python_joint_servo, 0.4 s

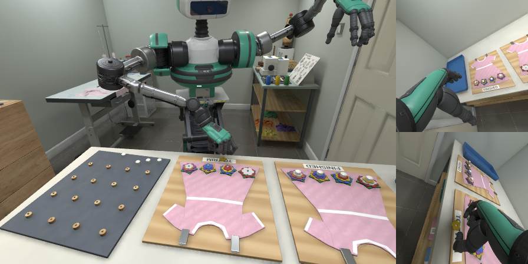R joints 91 39 -107 111 -125 39 -144, 450 8 834, 2 2 -100, 61 79 2, 23, tips 16 20 106, 17 74 107, 7 43 74, -10 41 66, -22 39 60. L joints 17 110 19 103 106 -77 20, 446 396 1221, 0 0 -100, -100 0 0, 96, tips 15 12 123, 21 -106 124, 4 -106 125, -13 -107 122, -28 -104 102. Torso joints 247. Base. Camera 1083 -152 1264, -89 10 -45, 13 99 -3
right.servo_j([1.587, 0.672, -1.867, 1.942, -2.184, 0.675, -2.508])
right.gripper.move(0.023)
right.move_thumb(0.016, 0.020, 0.106)
right.move_index(0.017, 0.074, 0.107)
right.move_middle(0.007, 0.043, 0.074)
right.move_ring(-0.010, 0.041, 0.066)
right.move_little(-0.022, 0.039, 0.060)
left.servo_j([0.296, 1.919, 0.337, 1.804, 1.843, -1.350, 0.341])
left.gripper.move(0.096)
left.move_thumb(0.015, 0.012, 0.123)
left.move_index(0.021, -0.106, 0.124)
left.move_middle(0.004, -0.106, 0.125)
left.move_ring(-0.013, -0.107, 0.122)
left.move_little(-0.028, -0.104, 0.102)
torso.move(0.247)
base.move(0.000, 0.000, 0.000)

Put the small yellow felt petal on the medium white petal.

right.servo_j([1.569, 0.662, -1.870, 1.927, -2.205, 0.668, -2.498])
right.gripper.move(0.024)
right.move_little(-0.021, 0.039, 0.059)
